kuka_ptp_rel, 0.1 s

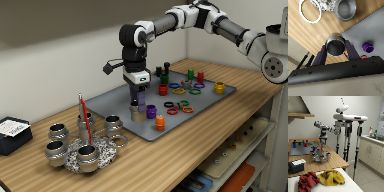R joints 17 108 -87 112 -72 87 28, 582 293 149, 0 -1 -100, 92 -40 0, 51. Torso joints 669. Base. Camera 9 853 541, 63 -65 -41, -73 -68 -5

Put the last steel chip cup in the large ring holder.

PTP_REL {A1 -2.88, A2 -0.11, A3 -0.72, A4 -2.14, A5 -0.12, A6 -0.07, A7 0.62}
GRIP(39.3)
